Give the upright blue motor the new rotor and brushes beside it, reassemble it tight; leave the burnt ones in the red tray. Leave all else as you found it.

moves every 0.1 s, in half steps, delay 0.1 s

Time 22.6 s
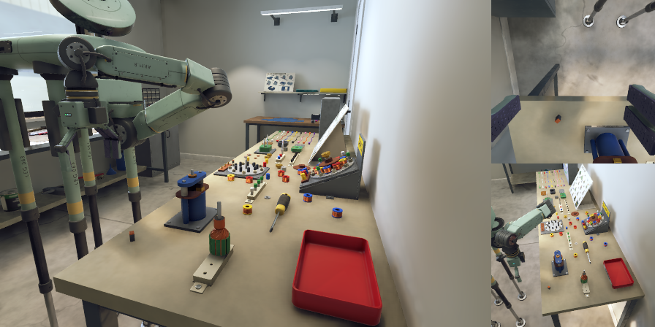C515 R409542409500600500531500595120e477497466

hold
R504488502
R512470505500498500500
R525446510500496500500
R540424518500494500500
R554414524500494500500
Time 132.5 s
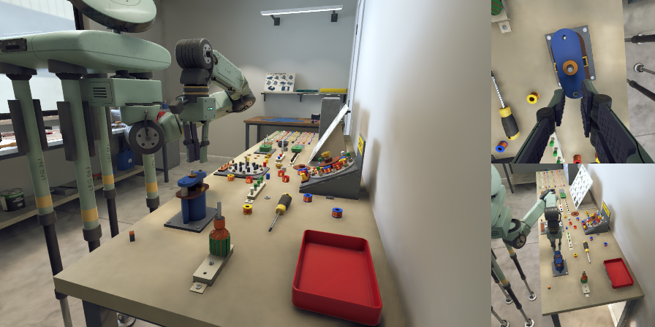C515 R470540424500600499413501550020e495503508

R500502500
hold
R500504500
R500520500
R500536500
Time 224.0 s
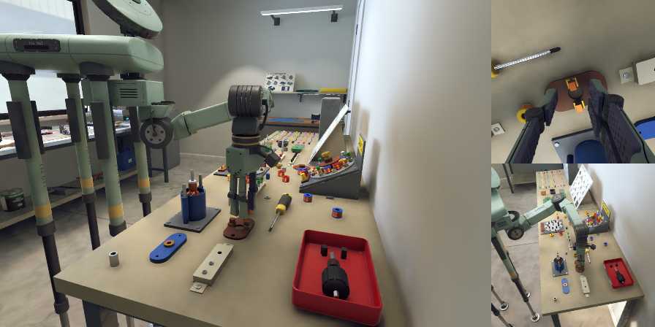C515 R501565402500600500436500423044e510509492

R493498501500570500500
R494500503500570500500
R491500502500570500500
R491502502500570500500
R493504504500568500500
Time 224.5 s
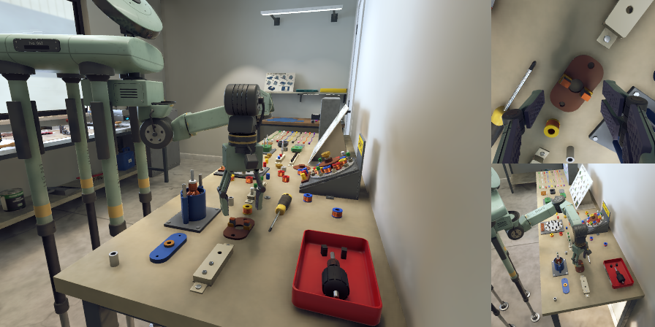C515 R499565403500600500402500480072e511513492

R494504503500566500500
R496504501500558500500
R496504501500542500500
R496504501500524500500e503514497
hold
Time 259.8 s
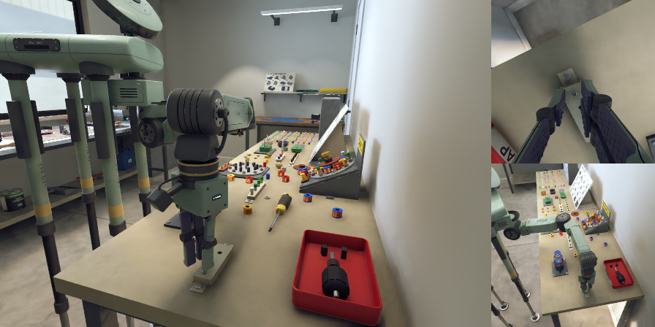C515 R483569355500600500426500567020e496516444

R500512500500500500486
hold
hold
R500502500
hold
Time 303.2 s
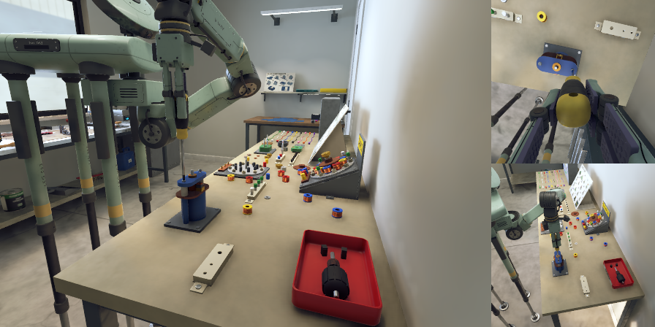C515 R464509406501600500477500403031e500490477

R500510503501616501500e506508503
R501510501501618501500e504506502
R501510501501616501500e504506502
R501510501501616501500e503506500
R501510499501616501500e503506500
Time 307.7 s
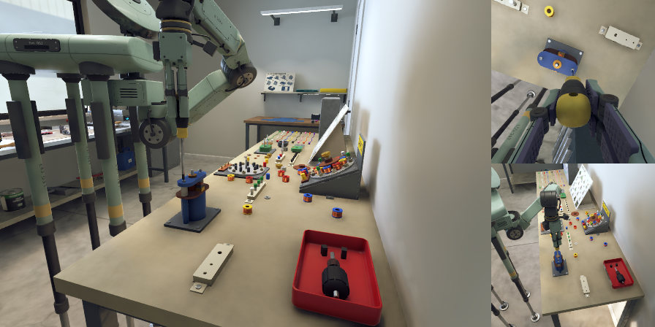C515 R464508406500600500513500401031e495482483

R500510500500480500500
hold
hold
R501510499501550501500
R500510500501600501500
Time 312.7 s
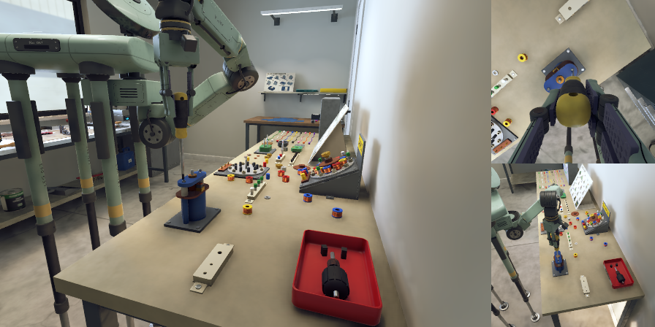C515 R464508406500600500422500437031e497484482

R500500500500388500500e492486510
R501500501500388500500e494488508
R501500501500396500500e497496503
R500506500500424500500e500500503
R500514500500460500500
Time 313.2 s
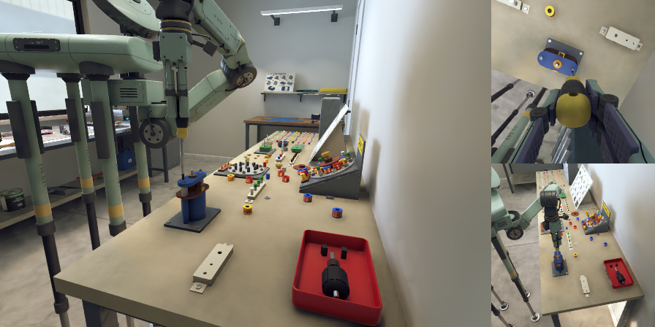C515 R464508406500600500515500401031e495481484

R500510500500482500500
hold
hold
R500506500501546501500e526544472
R500506500501592501500
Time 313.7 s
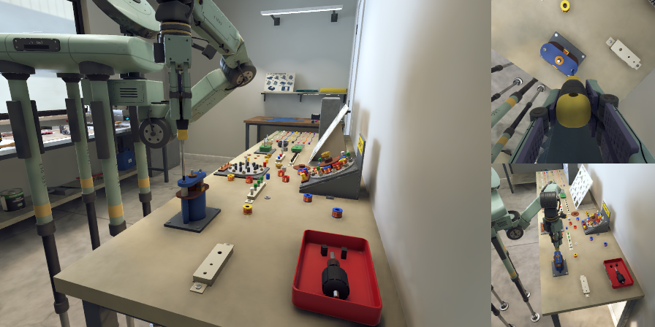C515 R464509406501600500533500406031e495481484

R500506497501610501500
R499506499501614501500e517536477
R499506501500612500500e509516492
R499506501500614503500e506508500
R500506500501614501500e503506500
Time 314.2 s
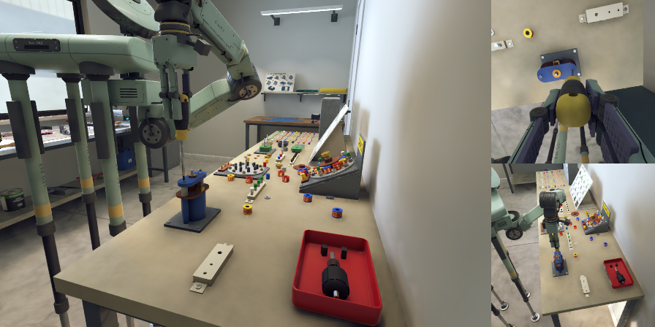C515 R464509406501600500443500418031e500491477

R500506500501610501500e501506499
R500506500501570501500
hold
R500506500500508500500
hold
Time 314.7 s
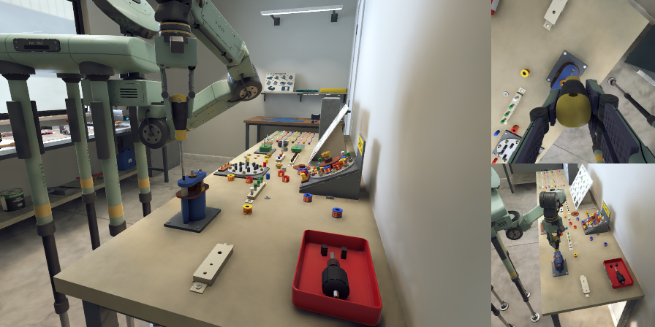C515 R464509406500600500404500473031e500492476

R500504500501502501500
R501496499501488501500
R500486500500472500500
R502474509500456500500
R506470519500444500500
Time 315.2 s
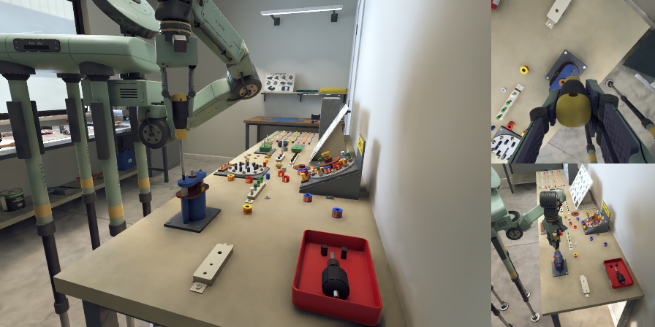C515 R464508406500600500407500464031e499489477

R511474530500424500500
R512480537500404500500e484466557
R513488542500394500500e496486549
R515496540500392500500e501498545
R514502539500396500500e499500544
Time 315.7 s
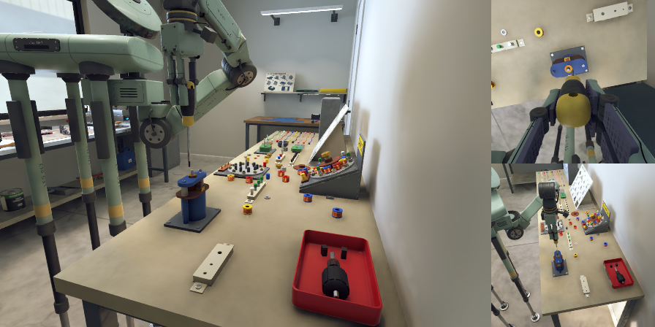C515 R467502414500600500459500409031e495481490

R512506537500402500500e498498545
R509514527501424501500e497498538
R506520519501448501500e499500528
R502514509500476500500
hold
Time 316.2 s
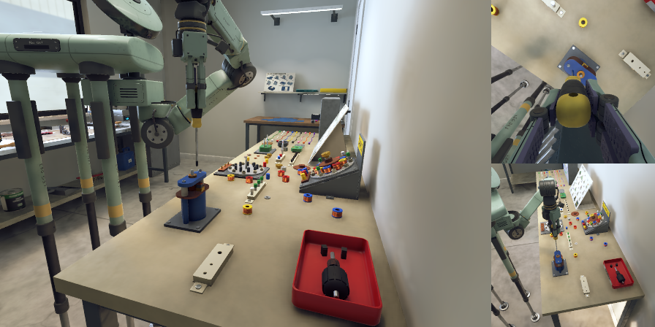C515 R470505423500600500536500407031e495481501

hold
hold
R504500510
R507502520
R506504516
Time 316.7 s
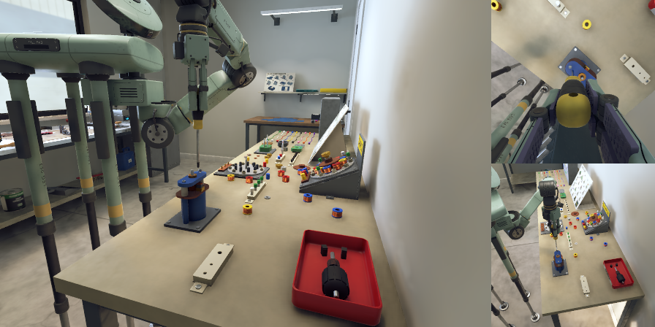C515 R471506424500600500539500408031e495481503

R503506506
R500508500
R500508500
R500510500
R500512500
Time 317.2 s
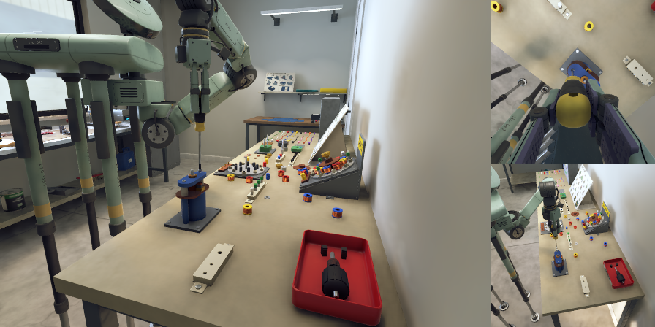C515 R471508426500600500539500408031e496482505

hold
hold
R501508499
hold
R500508500500508500500
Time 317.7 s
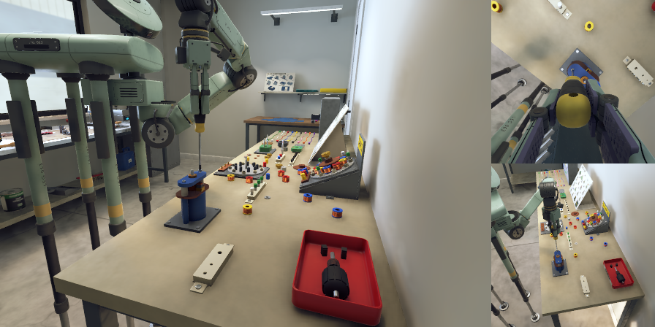C515 R471508426500600500539500408031e496482505

R499508499500548500500e524532479
R499508499501590501500e540556458
R499508499501610501500e533548462
R499508499501614501500e515524484
R499508501501616501500e506512497
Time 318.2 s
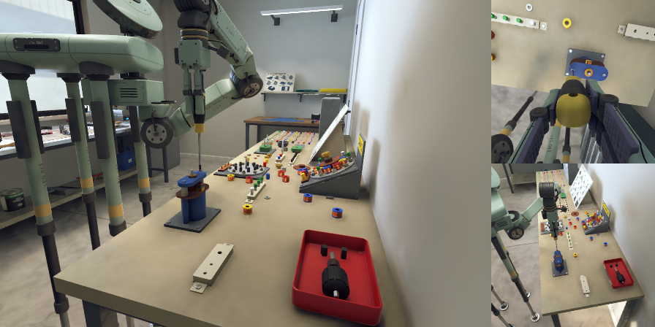C515 R471508426501600500473500404031e501490499

R499508501501616501500e504508502
R500508500501616501500e504506502
R500508500501618501500e503504503
R501508501501616501500e503506503
R501508501501614501500e503506503
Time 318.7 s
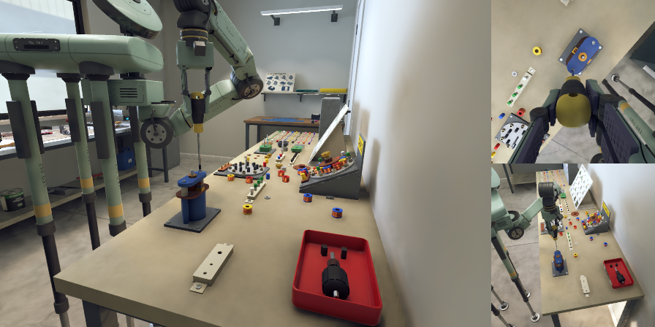C515 R470508426501600499402501478031e502491498

R501508501501616501500e503504503
R501508501501616501500e501504501
R501508499501616501500e501504501
R501508499503614500500e501502499
R501508499500614500500e503502500
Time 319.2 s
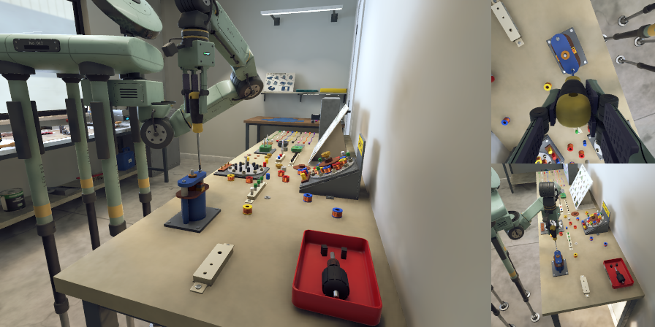C515 R471508426500600500435500576031e502491499

R503508500500616500500e503504503
R503508500500616500500e501504501
R501508499500616500500e501504501
R501508499500616500500e500502500
R500508497500616500500e500500500
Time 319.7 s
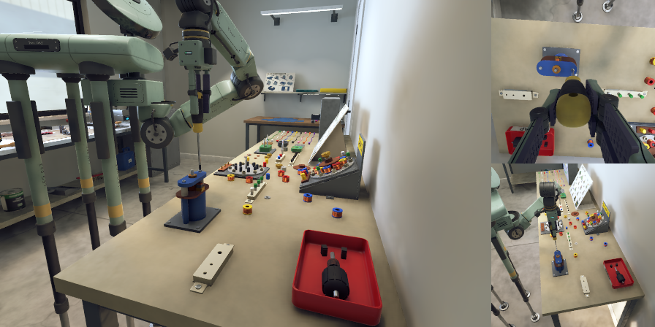C515 R471508426500600500536500593031e502491499

R500508497500618500500e501502499
R500508497500610500500e503504500
R501508499500578500500e503504500
R501508499500542500500e500502503
R500500500500504500500e494490508
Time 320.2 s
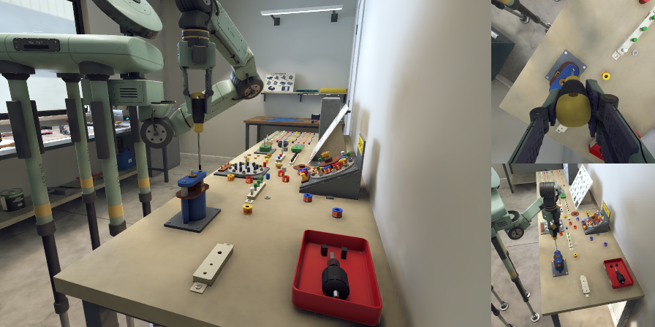C515 R471508426500600500595500531031e502491499

R500494500500470500500e485478516
R499494501500434500500
R499496501500406500500e472460531
R499498501500392500500e484478518
R500500500500392500500e491488511
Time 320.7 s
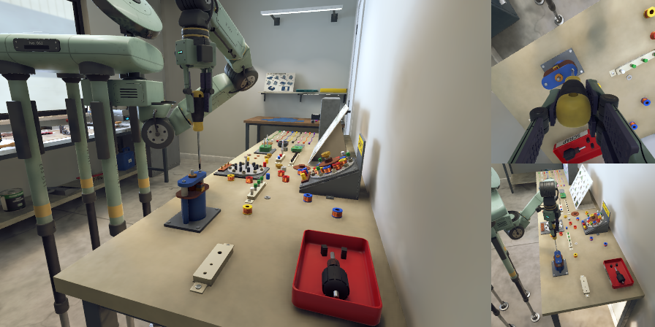C515 R471507426500600500566500575031e497484504

R500500500500392500500e494492508
R497498500500390500500e499498501
R499500499500390500500e501504499
R500500500500390500500e503504497
R500500500500390500500e504504499
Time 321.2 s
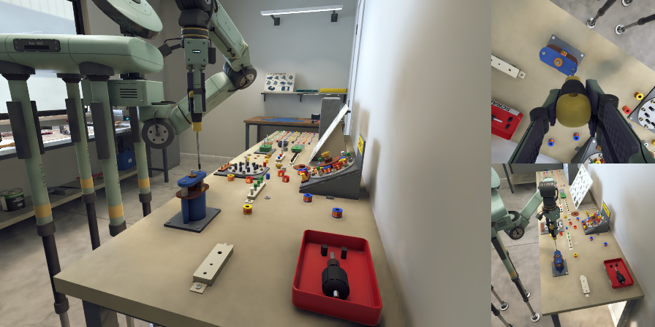C515 R471507426500600500468500595031e496482505

R499500499499390499500e503502497
R499500499500390500500e503502497
R499500499500392500500e496496501
R501500499500390500500e487484509
R501498499500388500500e487486509
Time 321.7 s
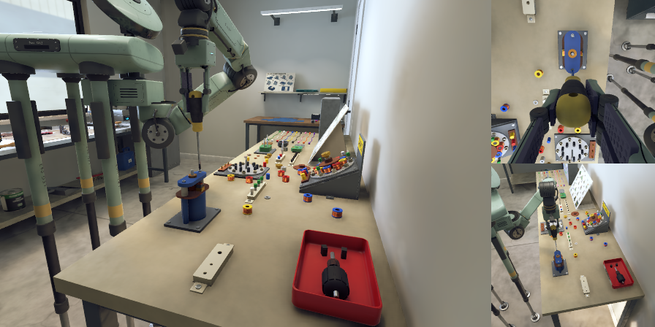C515 R471508426500600500402500520031e496482505

R500498500500390500500e496494504
R500500500500390500500e500500500
R501500499500392500500e501502499
R501500499500390500500e501502499
R500500500500390500500e501500499
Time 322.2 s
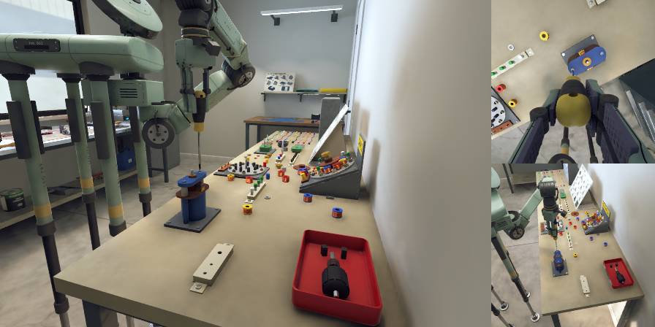C515 R471507426500600500433500425031e494481506

R500500500500390500500e500500500
R500498500500390500500e500500500
R503500500500394500500e500500500
R500508500500426500500e500500503
R500514500500458500500e500500506
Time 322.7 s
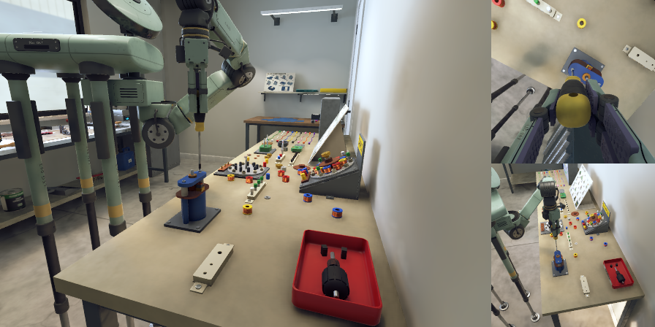C515 R471508426500600500527500404031e494481506

R500510500500482500500e500500503
Re501504501
hold
hold
R500508500500548500500
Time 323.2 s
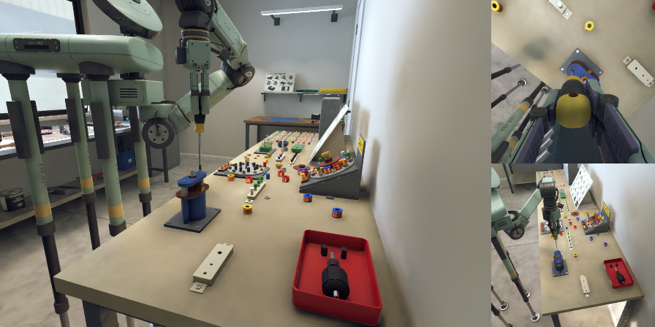C515 R471508426500600500539500408031e494480506

R497508500500596500500e544556463
R499508499501616501500
R500508500501618501500e531546469
R499508501500618503500e513522491
R500508503500618503500e506510500
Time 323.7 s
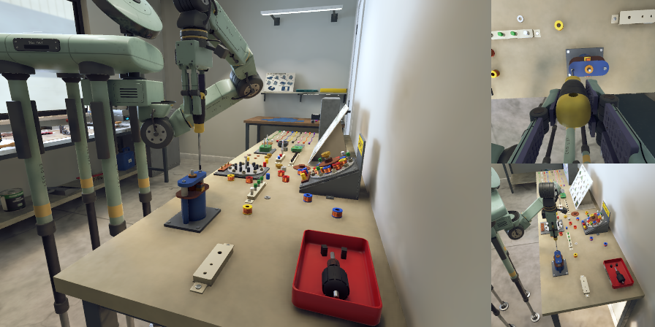C515 R471508426501600500454500411031e502490498

R500508500501618501500e504506502
R500508500501616501500e503506500
R501508501501618501500e503506503
R501508501501618501500e503506503
R501508501501618501500e503504503
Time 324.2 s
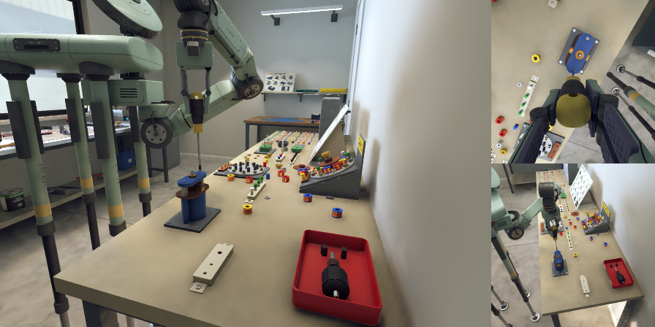C515 R471508426500600500400500500031e502491498

R501508501500616500500e503504503
R501508501500618500500e503504503
R503508500501616501500e501504501
R503508500501614501500e501504501
R501508499500618500500e501504501
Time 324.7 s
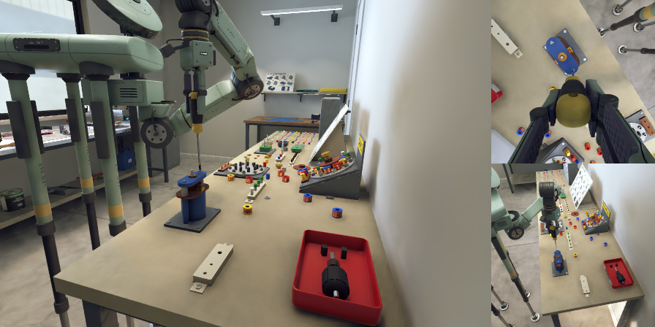C515 R471508426500600500453500588031e502491499

R501508499500616500500e501502501
R503508497500618500500e501502501
R503508497500618500500e503504500
R501506499500618500500e501504499
R501506499500618500500e500502500
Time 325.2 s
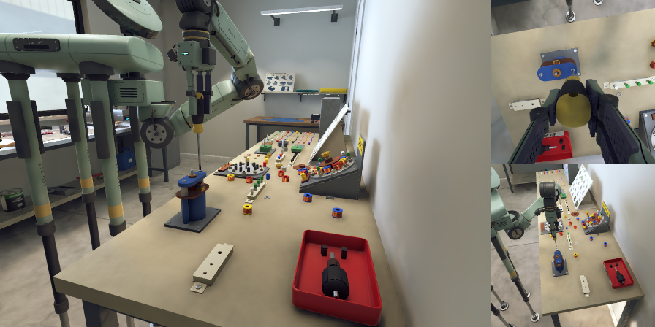C515 R471509426500600500555500584031e502491499

R500506497500612500500e501502501
R500506497500580500500e501502501
R499506499500542500500e500500503
R500500500500504500500
R500492503499472501500
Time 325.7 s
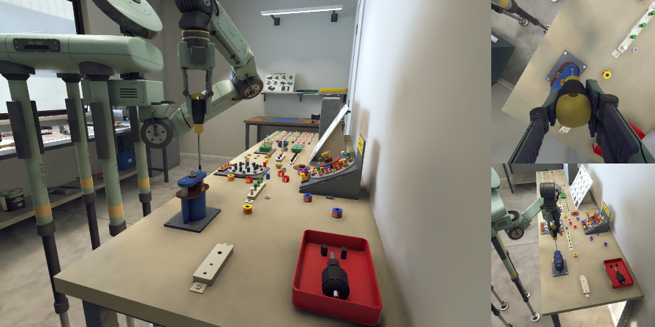C515 R471509426500600501596500529031e502491499

R500490503499436501500
R499494501500406500500
R499500501500392500500e473464524
R499500501500388500500e491490508
R500500500500390500500e501502499
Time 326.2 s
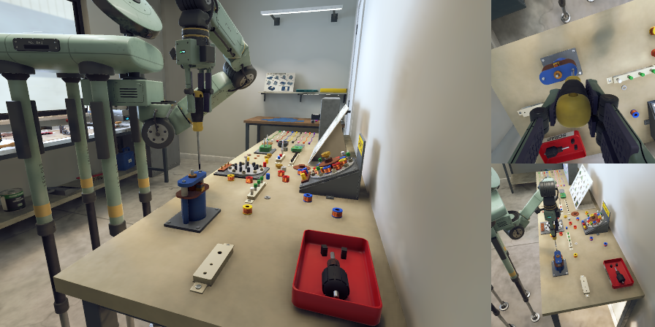C515 R471507426500600500549500587031e496482505

R500500500500390500500e503502497
R499500499500390500500e503502497
R497500500500388500500e502504496
R500500500500388500500e502504496
R500500500500388500500e503502497
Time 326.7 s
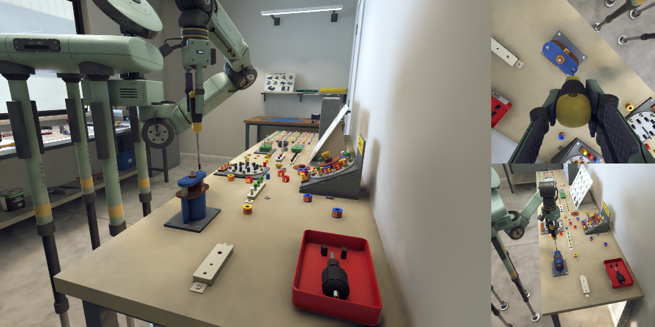C515 R471508426500600500450500587031e496483505

R499500499500388500500e497496500
R499500499500388500500e494492503
R499498499500392500500e497496500
R500498500500390500500e501500499
R501500499500388500500e503504497
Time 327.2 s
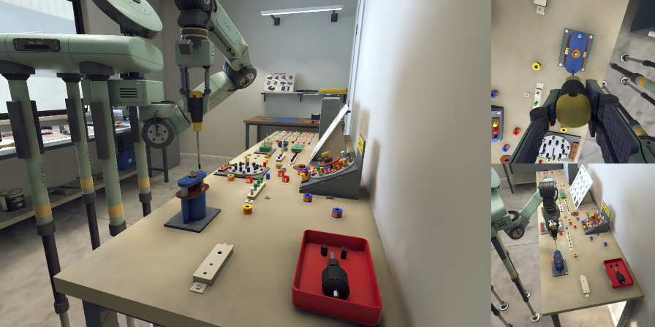C515 R470507426500600500400500499031e496482505

R501500499500390500500e503504497
R501500499500388500500e503504497
R500500500500392500500e503502497
R500500500500388500500e501502499
R500500500500390500500e488488508
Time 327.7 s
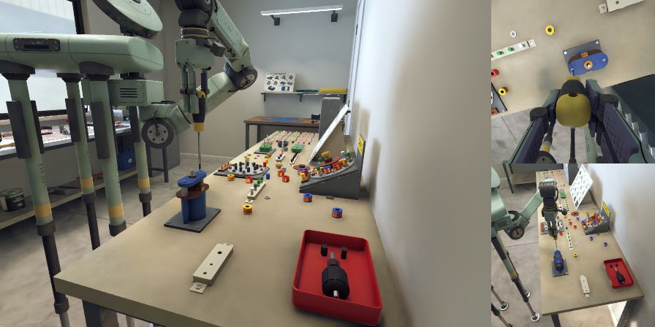C515 R471508426500600500451500413031e496483504

R501500499500390500500e485484511
R500500500500396500500e493492507
R500506500500424500500e500498506
R501512501500456500500
R500510500500482500500e501502504
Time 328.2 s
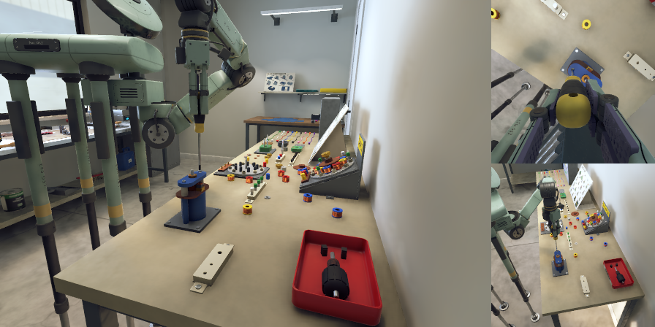C515 R471508426500600500534500406031e494481506

hold
hold
hold
R500506500500548500500
R497506500501596501500
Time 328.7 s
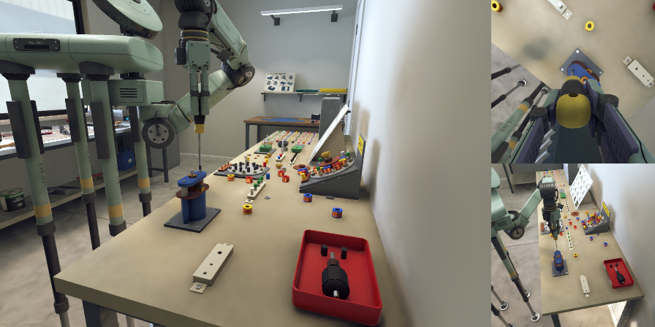C515 R471509426501600500535500406031e494480506

R500506500501616501500
R500506500500616503500e533550468
R499506501500616503500e516526485
R499506501501616501500e506510497
R499506501501616501500e504506502
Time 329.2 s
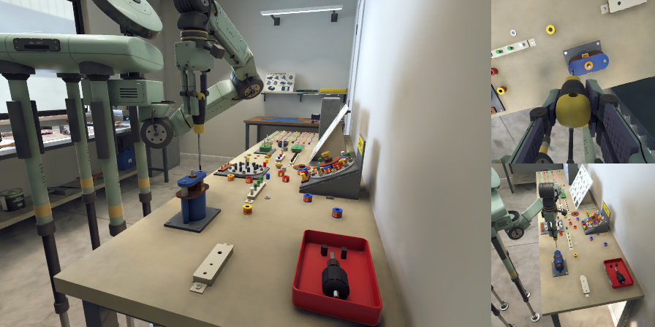C515 R471509426501600500435500424031e502491498

R501506501501616501500e503506503
R501506501501616501500e503506503
R501506501501616501500e503504503
R501506501501618501500e501504501
R501506501501618501500e501504501
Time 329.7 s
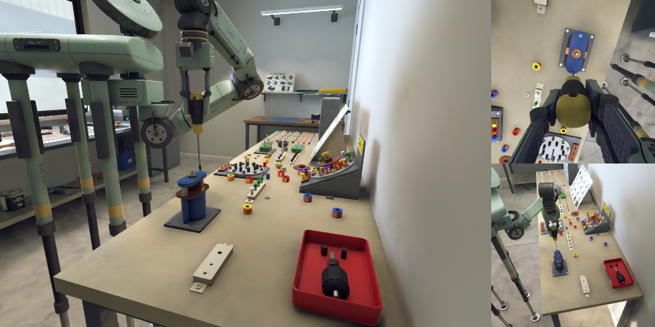C515 R471509426501600499402501521031e502491499

R503506500501616501500e501504501
R501508499501616501500e503502500
R501508499500614500500e501502499
R501508499500618500500e503504500
R501508499500616500500e501504501
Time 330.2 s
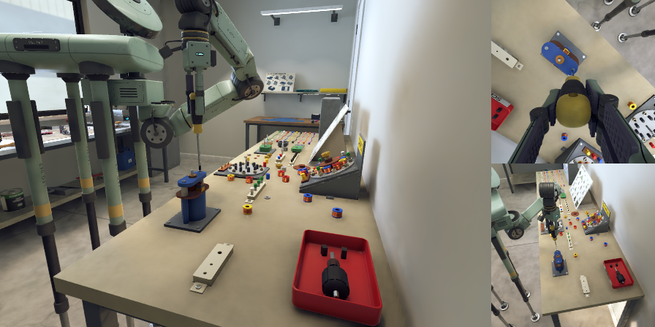C515 R471509426500600500472500596031e502491499

R501508499500616500500e501504501
R501508499500616500500e501504499
R501508499500616500500e503504500
R503508497500618500500e503504500
R501508499500610500500e501504499
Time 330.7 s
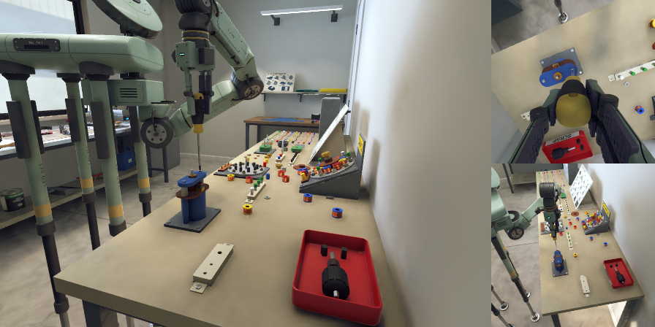C515 R471509426500600500572500570031e502491499

R500508497500580500500e501504501
R500506497500544500500e500500503
R500500500500504500500
R501492501499472501500
R500492503499434501500
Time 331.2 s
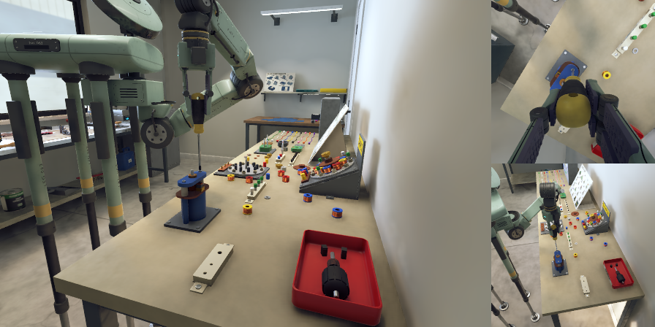C515 R471509426500600500594500534031e502490499

R499496501500406500500
R499498501500392500500e473466524
R500498500500390500500e493492507
R500500500500392500500e501502499
R499500499500388500500e503502497
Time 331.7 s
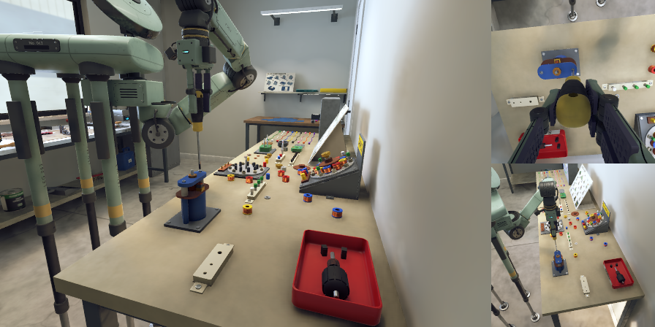C515 R471508426500600500530500595031e496482505

R497500500500388500500e503502497
R500500500500390500500e503504497
R500500500500390500500e503504497
R499500499500390500500e499498501
R499500499500392500500e496494504
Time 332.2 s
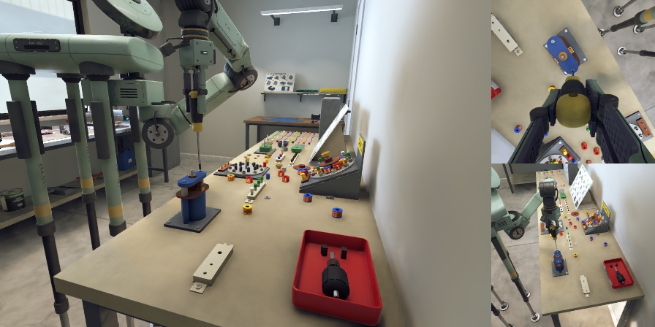C515 R471508426500600500433500574031e496483505

R500500500500388500500e497496503
R500500500500388500500e501502499
R500500500500390500500e503504497
R501498499500390500500e503502497
R501498499500388500500e503502497
